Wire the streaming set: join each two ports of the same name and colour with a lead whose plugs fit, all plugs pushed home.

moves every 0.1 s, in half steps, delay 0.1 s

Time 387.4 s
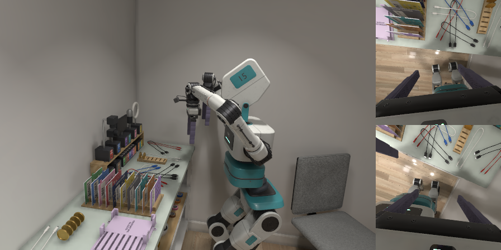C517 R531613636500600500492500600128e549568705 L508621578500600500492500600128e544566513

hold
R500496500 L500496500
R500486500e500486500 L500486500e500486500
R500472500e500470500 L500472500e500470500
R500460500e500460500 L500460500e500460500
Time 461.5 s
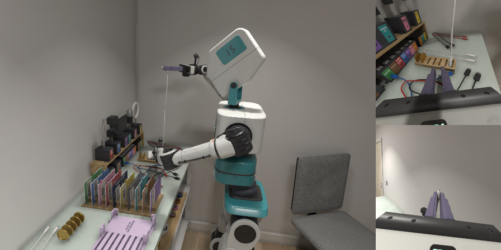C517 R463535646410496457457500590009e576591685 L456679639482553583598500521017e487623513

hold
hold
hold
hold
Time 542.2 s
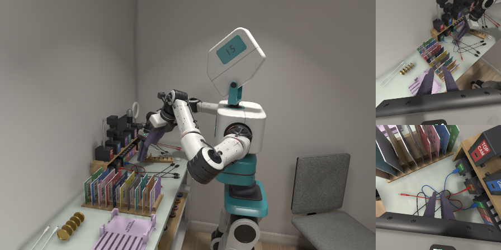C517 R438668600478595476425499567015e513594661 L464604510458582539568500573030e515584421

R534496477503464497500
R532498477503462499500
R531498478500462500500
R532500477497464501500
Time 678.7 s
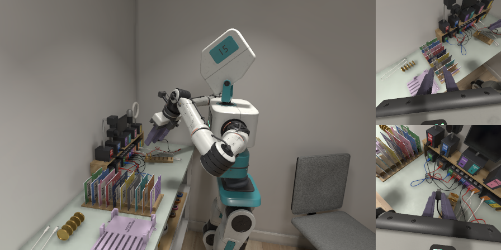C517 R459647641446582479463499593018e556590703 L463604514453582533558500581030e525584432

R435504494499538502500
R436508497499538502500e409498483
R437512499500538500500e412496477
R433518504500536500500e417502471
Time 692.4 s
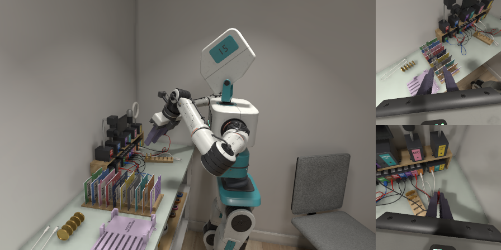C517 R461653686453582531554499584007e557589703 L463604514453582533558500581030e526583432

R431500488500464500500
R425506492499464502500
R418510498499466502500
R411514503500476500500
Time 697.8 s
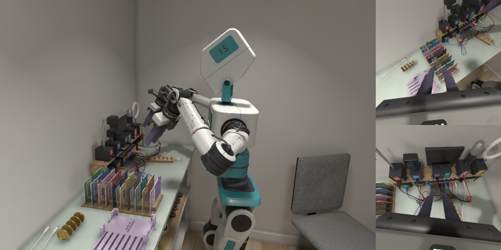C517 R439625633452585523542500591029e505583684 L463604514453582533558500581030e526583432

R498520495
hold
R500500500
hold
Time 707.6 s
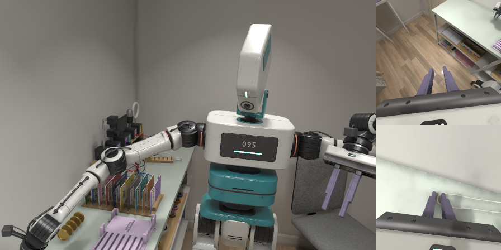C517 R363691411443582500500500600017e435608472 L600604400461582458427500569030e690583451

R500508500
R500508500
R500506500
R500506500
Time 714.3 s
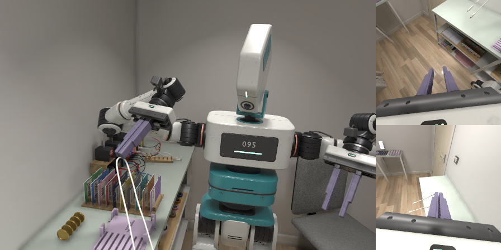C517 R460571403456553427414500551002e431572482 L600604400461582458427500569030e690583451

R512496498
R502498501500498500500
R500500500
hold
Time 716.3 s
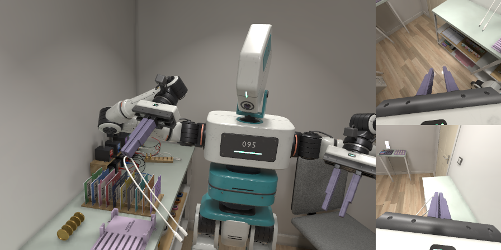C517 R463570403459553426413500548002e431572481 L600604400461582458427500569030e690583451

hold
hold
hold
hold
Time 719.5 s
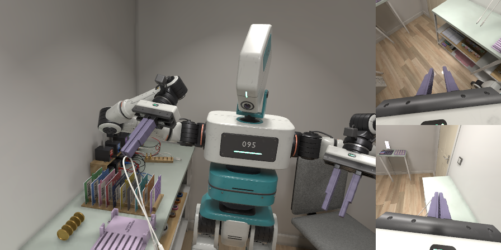C517 R463570403459553426413500549002e431572481 L600604400461582458427500569030e690583451

B479500500
B465500500
B453500500
B445500499
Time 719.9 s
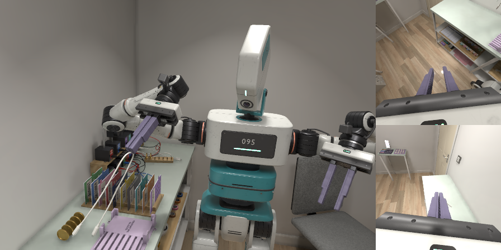C517 R465571416459553426413500549002e433572495 L602604413461582458427500569030e692583465

B442500499
B443500500
B447500500
B455500500
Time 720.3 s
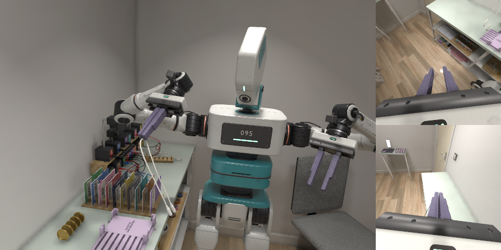C517 R468570439459553426413500549002e436572514 L606604436461582458427500569030e694583484

B467500500
B481500500
B494500499
B501500495
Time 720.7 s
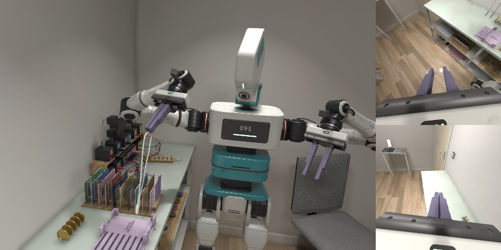C517 R470570452459553426413500549002e438572529 L607604449461582458427500569030e697583499

B502500488
B500500481
B499500475
R498498504 B498500468
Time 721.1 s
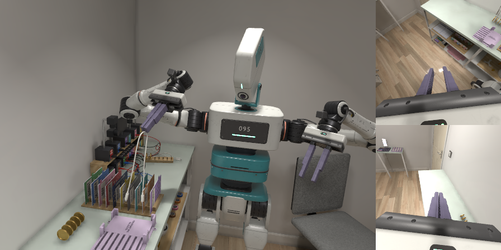C517 R465570455456553428415500552002e438572533 L603604446459582460430500572030e695583495

R497500501 L498500499 B498500462
B498500456
B498500450
B497500444
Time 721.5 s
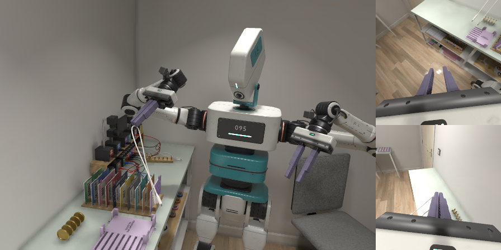C517 R453570470447553434422500563002e436572550 L588604444454582465440500580030e687583482

B497500440
R499500502 B498500436
L498500499 B498500431
B497500427
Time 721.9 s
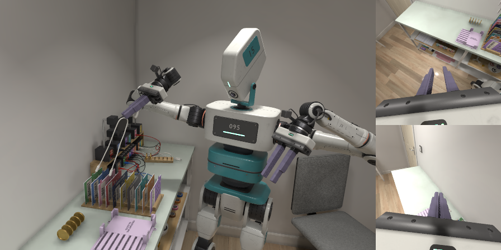C517 R439570495435553445435500576002e437572576 L567604444448582475456500590030e671583463

B497501424
B497501422
B497500420
R500500500 B497500419
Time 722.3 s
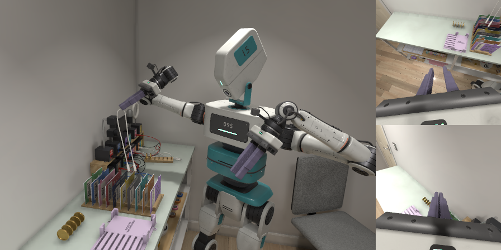C517 R428570534423553464458500591002e449572616 L537604450444582489482500598030e639583439

R499500502500502500500 B497500418
B497500417
B497500417
B497501418
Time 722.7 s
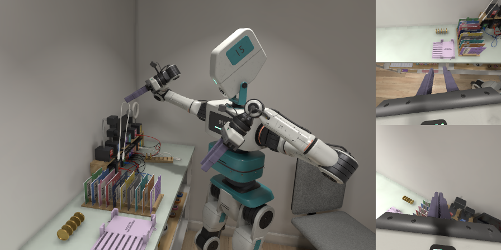C517 R427570573416553485483500599002e468572646 L511604464443582504507500600030e607583427

B497501420
B497500422
B498500424
B498500427
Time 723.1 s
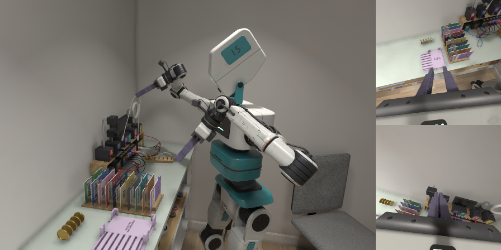C517 R435570609415553506507500600002e492572670 L491604482446582518531500595030e575583423

R500500500 B498500430
B497500435
B497500439
B498500444
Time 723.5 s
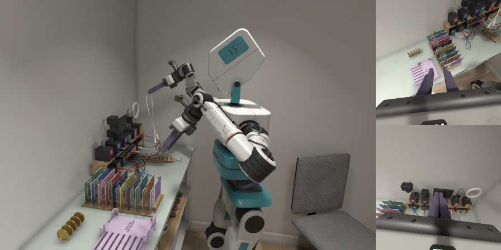C517 R448570636418553523527500596002e517572685 L477604502450582528550500587030e548583427

B499500449
B499500455
R499500497 L501500498 B498500461
B498500467
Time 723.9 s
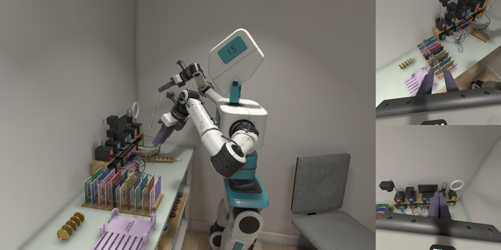C517 R459570652422553533539500592002e532572691 L471604515454582535561500580030e533583431

B499500474
B500500481
R498500499 B500500487
R498500499 L501500498
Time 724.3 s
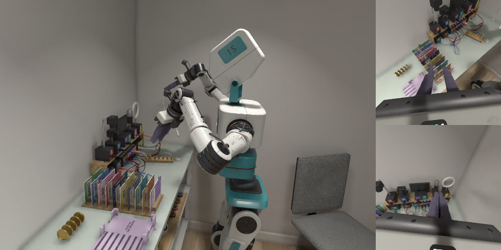C517 R467570660425553539546500589002e543572694 L468604523457582538566500575030e523583435

hold
hold
R498500499500498500500
R500500500
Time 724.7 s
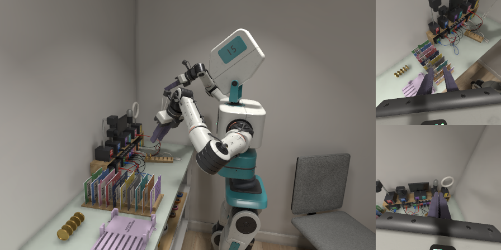C517 R467570661425553539546500589002e544571694 L468604523457582538567500575030e522583435

hold
hold
hold
hold
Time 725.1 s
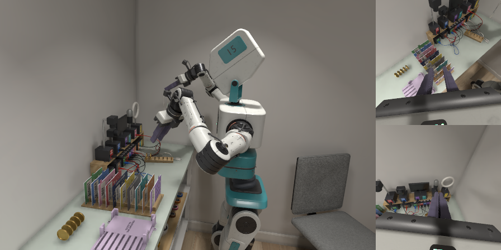C517 R467570661425553539546500589002e545572694 L468604523457582538567500575030e522583435

hold
hold
hold
hold
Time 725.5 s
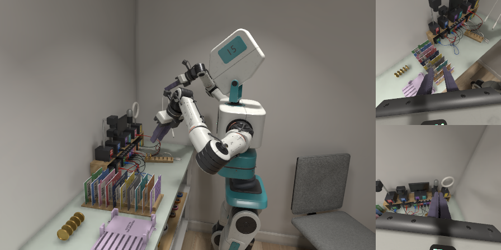C517 R467570661425553539546500589002e545572694 L468604523457582538567500575030e522583435

hold
hold
hold
hold
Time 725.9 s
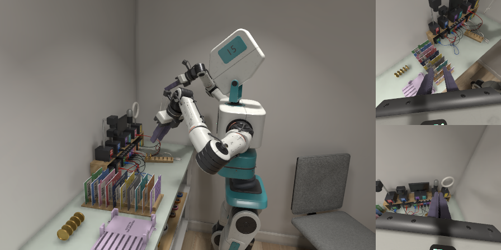C517 R467570661425553539546500589002e545572694 L468604523457582538567500575030e522583435

hold
hold
hold
hold
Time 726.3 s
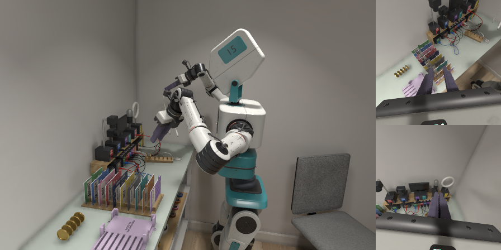C517 R467570661425553539546500589002e545572694 L468604523457582538567500575030e522583435

hold
hold
hold
hold
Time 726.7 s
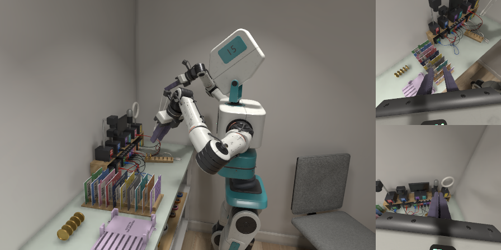C517 R467570661425553539546500589002e545572694 L468604523457582538567500575030e522583435

hold
hold
hold
hold
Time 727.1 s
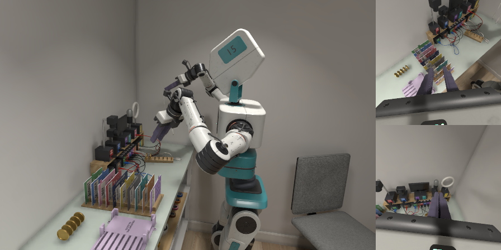C517 R467570661425553539546500589002e545572694 L468604523457582538567500575030e522583435

hold
hold
hold
hold
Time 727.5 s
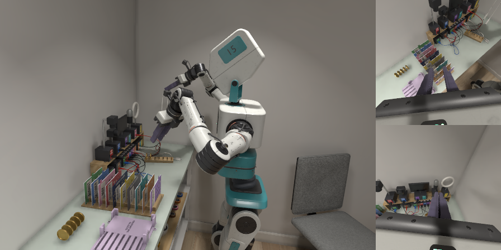C517 R467570661425553539546500589002e545572694 L468604523457582538567500575030e522583435

hold
hold
hold
hold
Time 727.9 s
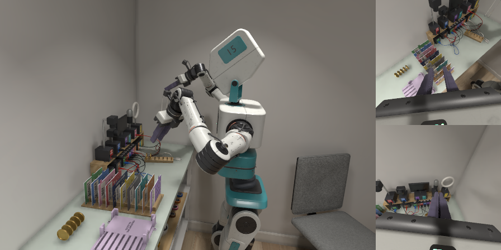C517 R467570661425553539546500589002e545572694 L468604523457582538567500575030e522583435

hold
hold
hold
hold
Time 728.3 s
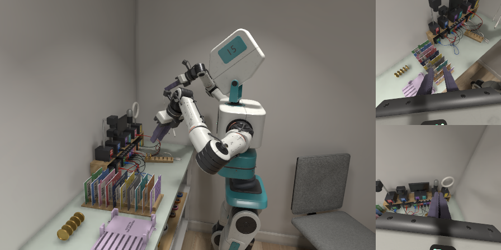C517 R467570661425553539546500589002e545572694 L468604523457582538567500575030e522583435

hold
hold
hold
hold
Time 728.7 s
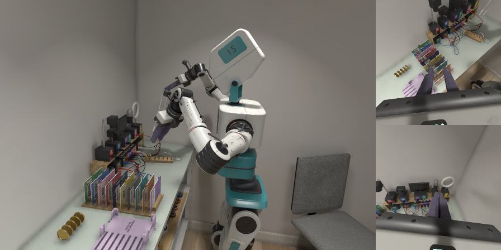C517 R467570661425553539546500589002e545572694 L468604523457582538567500575030e522583435

hold
hold
hold
hold
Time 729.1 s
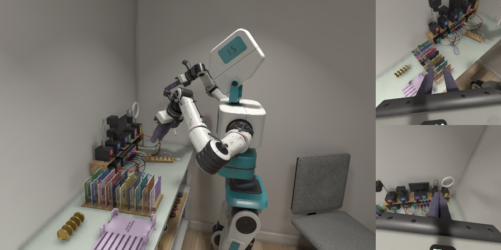C517 R467570661425553539546500589002e545572694 L468604523457582538567500575030e522583435

hold
hold
hold
hold
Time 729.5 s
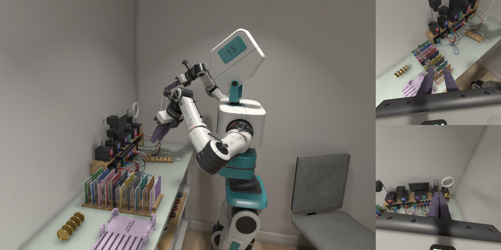C517 R467570661425553539546500589002e545572694 L468604523457582538567500575030e522583435

hold
hold
hold
hold
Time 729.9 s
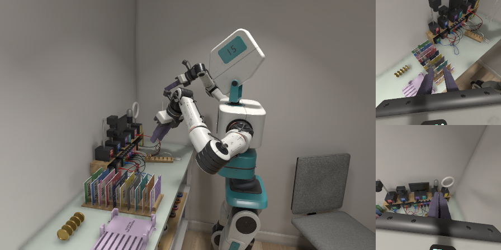C517 R467570661425553539546500589002e545572694 L468604523457582538567500575030e522583435

hold
hold
hold
hold
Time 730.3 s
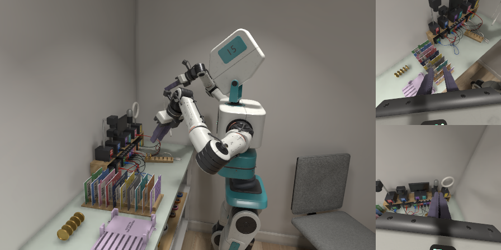C517 R467570661425553539546500589002e545572694 L468604523457582538567500575030e522583435

hold
hold
hold
hold
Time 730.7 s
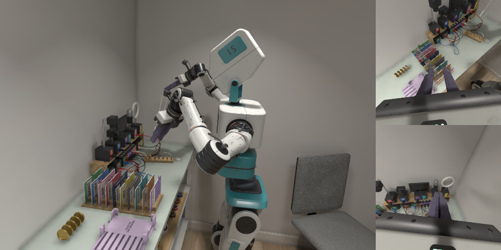C517 R467570661425553539546500589002e545572694 L468604523457582538567500575030e522583435

hold
hold
hold
hold
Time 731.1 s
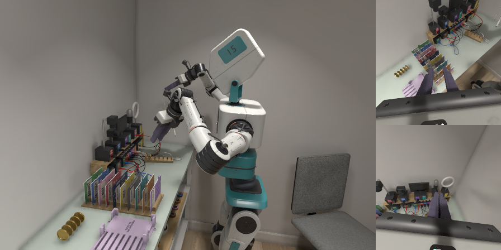C517 R467570661425553539546500589002e545572694 L468604523457582538567500575030e522583435

hold
hold
hold
hold
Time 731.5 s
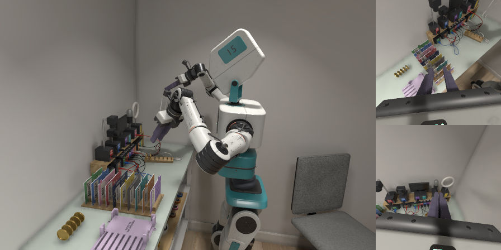C517 R467570661425553539546500589002e545572694 L468604523457582538567500575030e522583435

hold
hold
hold
hold
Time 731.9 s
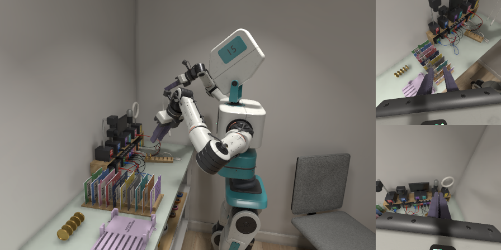C517 R467570661425553539546500589002e545572694 L468604523457582538567500575030e522583435

hold
hold
hold
hold
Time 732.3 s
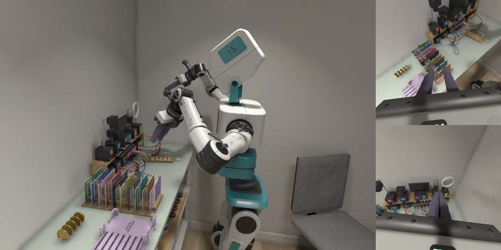C517 R467570661425553539546500589002e545572694 L468604523457582538567500575030e522583435

hold
hold
hold
hold
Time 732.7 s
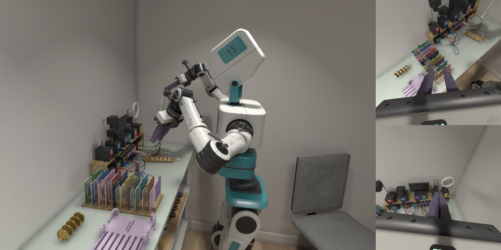C517 R467570661425553539546500589002e545572694 L468604523457582538567500575030e522583435

hold
hold
hold
hold
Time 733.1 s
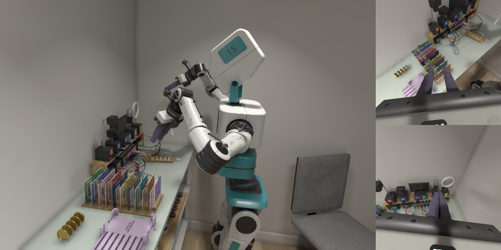C517 R467570661425553539546500589002e545572694 L468604523457582538567500575030e522583435

hold
hold
hold
hold
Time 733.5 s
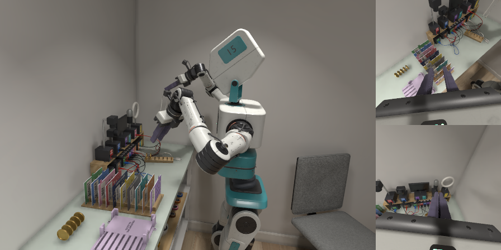C517 R467570661425553539546500589002e545572694 L468604523457582538567500575030e522583435

hold
hold
hold
hold
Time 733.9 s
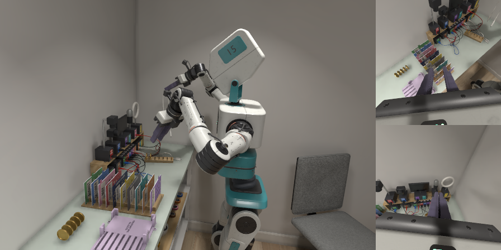C517 R467570661425553539546500589002e545572694 L468604523457582538567500575030e522583435

hold
hold
hold
hold
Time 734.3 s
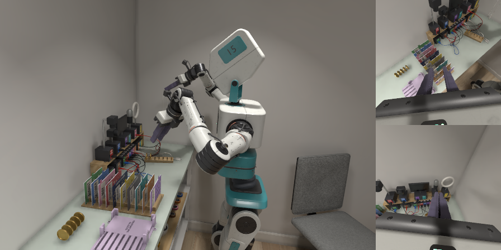C517 R467570661425553539546500589002e545572694 L468604523457582538567500575030e522583435

hold
hold
hold
hold
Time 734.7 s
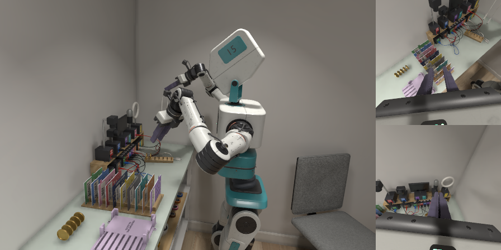C517 R467570661425553539546500589002e545572694 L468604523457582538567500575030e522583435

hold
hold
hold
hold
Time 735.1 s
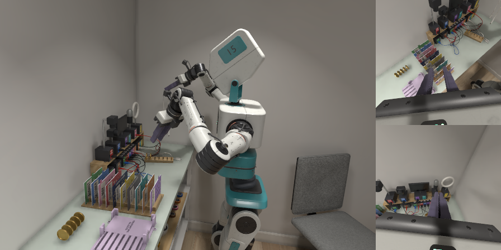C517 R467570661425553539546500589002e545572694 L468604523457582538567500575030e522583435

hold
hold
hold
hold
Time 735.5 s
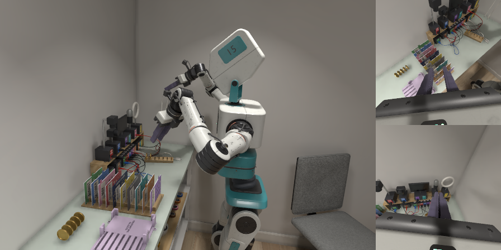C517 R467570661425553539546500589002e545572694 L468604523457582538567500575030e522583435

hold
hold
hold
hold
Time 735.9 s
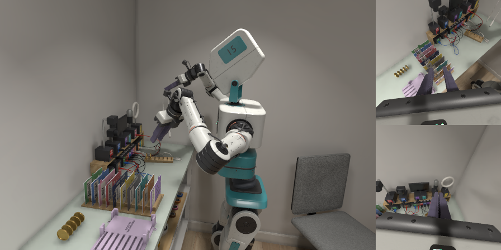C517 R467570661425553539546500589002e545572694 L468604523457582538567500575030e522583435

hold
hold
hold
hold
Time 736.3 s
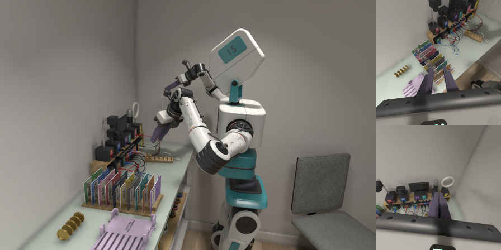C517 R467570661425553539546500589002e545572694 L468604523457582538567500575030e522583435

hold
hold
hold
hold
